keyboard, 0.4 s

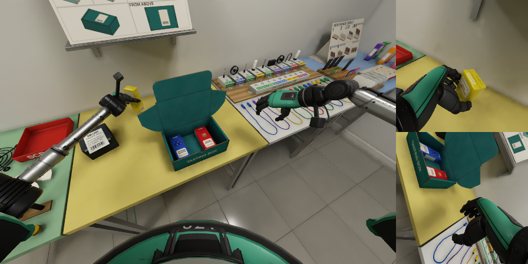R 285 381 403, 8 95 30, -88 -8 48, 60, tips 15 10 124, 21 85 126, 4 84 125, -13 84 122, -27 87 109. L -330 421 565, 31 63 71, 91 0 -40, 51, tips 15 -12 124, 20 -78 125, 4 -78 125, -13 -73 121, -28 -74 109. Base. Head 0 48. Camera 1393, 0 77 64, 100 0 0

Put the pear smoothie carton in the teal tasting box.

L> d1 r2 s4 k1 x15 thumb -1 2 1 index 0 -2 0
